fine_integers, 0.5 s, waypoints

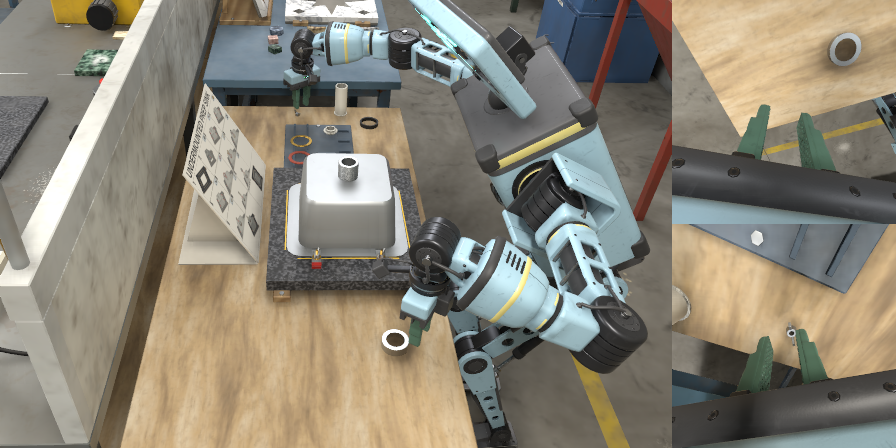R 592 -610 48, 4 -6 -100, 82 58 0, 26. L 371 486 190, 0 0 -100, -53 -85 0, 31. Base. Camera 580 1259 1076, -5 -77 -63, -100 4 3
59204,-60972,4823,14154,27370,-525,2636,37113,48580,19011,30205,-8612,58,3099,0,0,0

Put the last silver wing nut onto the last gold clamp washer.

59063,-60952,4372,14156,27370,-523,2636,37098,48561,19027,30206,-8612,58,3099,2,-12,0
